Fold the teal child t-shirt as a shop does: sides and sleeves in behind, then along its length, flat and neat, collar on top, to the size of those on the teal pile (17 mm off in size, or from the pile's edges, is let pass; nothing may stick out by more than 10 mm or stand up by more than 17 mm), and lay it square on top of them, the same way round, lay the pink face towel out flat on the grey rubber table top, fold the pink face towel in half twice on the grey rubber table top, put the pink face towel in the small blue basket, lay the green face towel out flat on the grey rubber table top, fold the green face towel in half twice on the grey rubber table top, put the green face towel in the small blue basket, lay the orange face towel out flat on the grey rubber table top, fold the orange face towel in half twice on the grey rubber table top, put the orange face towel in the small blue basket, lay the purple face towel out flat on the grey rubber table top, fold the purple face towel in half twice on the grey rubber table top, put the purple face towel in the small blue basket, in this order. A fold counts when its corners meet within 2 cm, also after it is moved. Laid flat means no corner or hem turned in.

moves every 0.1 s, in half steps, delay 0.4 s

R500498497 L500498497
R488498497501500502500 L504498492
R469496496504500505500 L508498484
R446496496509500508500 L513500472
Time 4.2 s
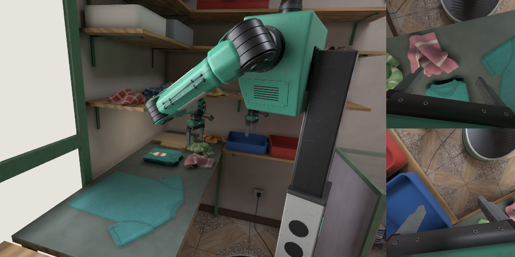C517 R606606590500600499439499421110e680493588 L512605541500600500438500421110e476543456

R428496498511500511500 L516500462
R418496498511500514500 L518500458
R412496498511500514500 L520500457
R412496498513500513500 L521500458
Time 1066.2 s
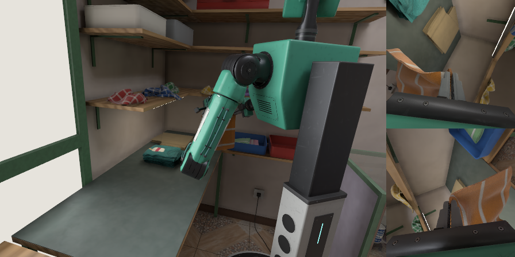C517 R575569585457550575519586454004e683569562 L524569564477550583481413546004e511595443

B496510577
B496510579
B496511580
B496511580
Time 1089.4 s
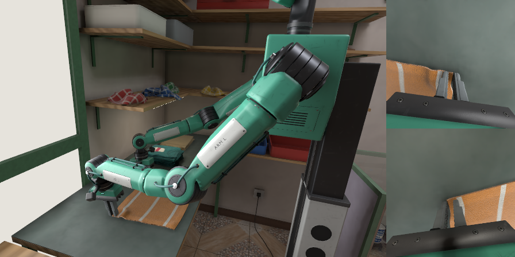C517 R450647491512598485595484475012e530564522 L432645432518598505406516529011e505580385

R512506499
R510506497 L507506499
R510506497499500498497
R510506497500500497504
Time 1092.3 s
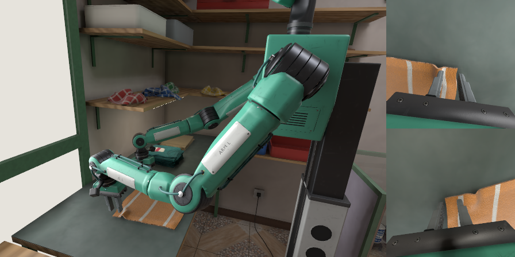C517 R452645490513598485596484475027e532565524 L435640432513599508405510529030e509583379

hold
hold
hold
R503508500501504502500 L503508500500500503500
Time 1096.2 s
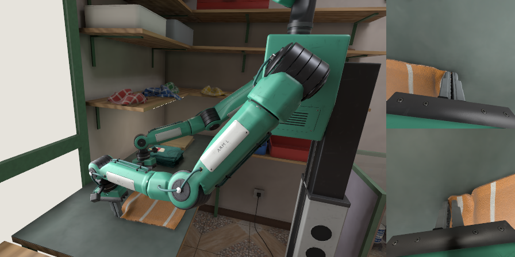C517 R455646489516597484593480469006e532566523 L438645431521598505406519529002e508582382

R504508502503500500504
L507506499
hold
hold
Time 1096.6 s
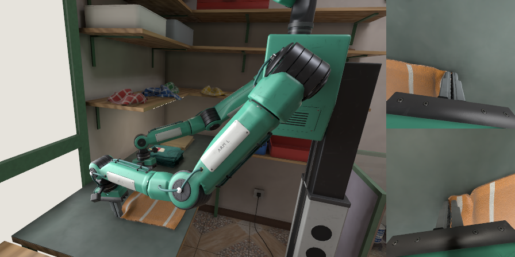C517 R455646489516597483593480470005e532566523 L438645431520598504406518529003e508582382

R505506504500500503500 L507504499
R505500504501498504500 L507500499
R505492504501496504500 L509492498
R507482502502496506500 L509482498501500502500
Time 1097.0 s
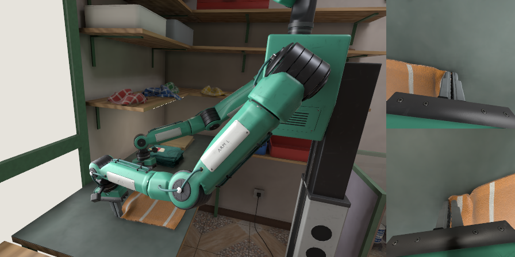C517 R455646489516597484593480470005e532566523 L438645431520598504406518529003e508582382

R506472501504498512504 L507470499503500510500
R507466499506498518500 L507466499505498516500
R509470498505498516500 L507470499505498516500
R507478499501500512500 L507476499504498512500
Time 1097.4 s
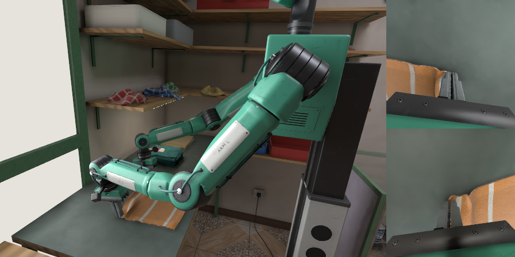C517 R455645489514598484594482471003e534567525 L439645431521598504406519529002e508583382

R503488500 L503486500
hold
hold
L502498499
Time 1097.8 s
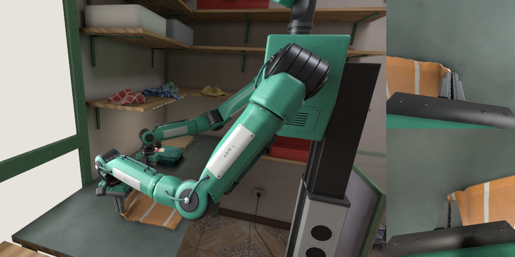C517 R457639489503599488596494472003e539570533 L440638431511599508405508529002e513586376

hold
hold
hold
R504482499503500508500 L504482499502500509500
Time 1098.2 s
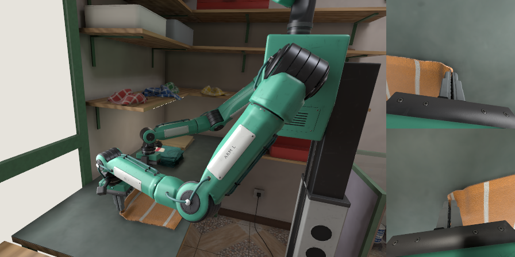C517 R456638489502599488596495472003e540570534 L440637431510599508404507528002e514586375

R509464498507500515500 L507464499505500516500
R520450497507502522500 L518450496508498524500
R529446495508502527500 L529446495508498529500
R539448492509502531500 L539448492509498531500
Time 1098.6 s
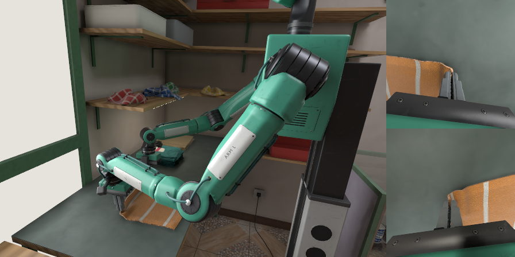C517 R457638489502599488596495472003e540570534 L440637431510599508404507528002e514586375

R547454489510504533500 L545454490510496533500
R556464487509504531500 L555464485510496533500e579520451
R562472485511502530500 L563470486509496531500
R566482484511502530500 L567480486508496529500
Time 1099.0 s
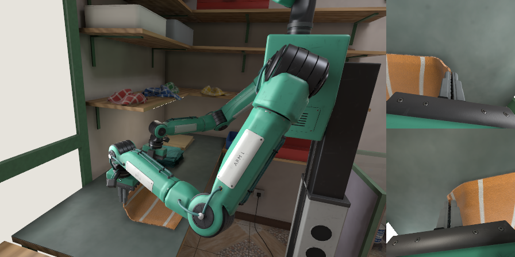C517 R461627488483598494595514471003e547572542 L444626430489598514405486527002e522589367

R569490484509504528500 L567490486508496529500
R569496484509504528500 L566496484509498528500
R567500486509502528500 L569500484509498528500
R566510484509502528500 L569508484508496529500e611492464
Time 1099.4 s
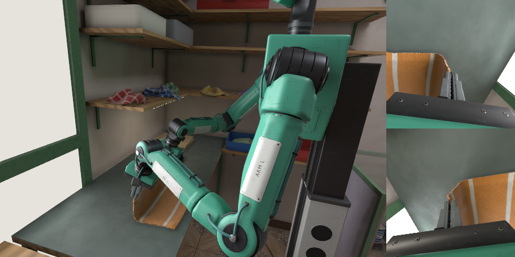C517 R474620485460592502587538470003e559576550 L457619427466592520410462522002e539594355

R566518484509502528500 L567516486508496529500e616486473
R565524485508502529500 L563524486509498528500e616480480
R561530488507502528500 L560530486508498527500e615476489
R556540487506502521500 L559540487506498521500e600478498
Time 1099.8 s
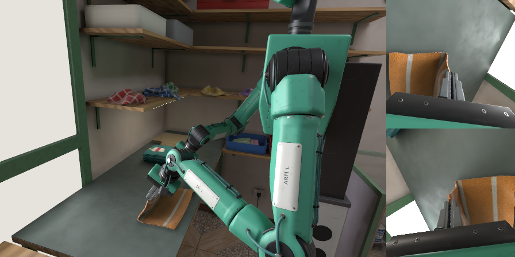C517 R488619481442581509576558471003e571581553 L472619423447581525420442517002e560593343

R551544488505502514500 L553544489503498513500
R538540491 L539540492
R524530494 L524530494500500503500
R512518499 L510518497
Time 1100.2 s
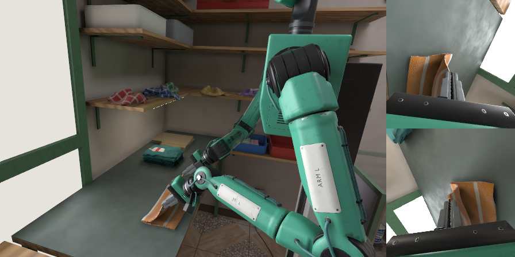C517 R502625478427567514562574474003e585586553 L485625420431567528433427512002e586589339

hold
hold
L503498500
hold
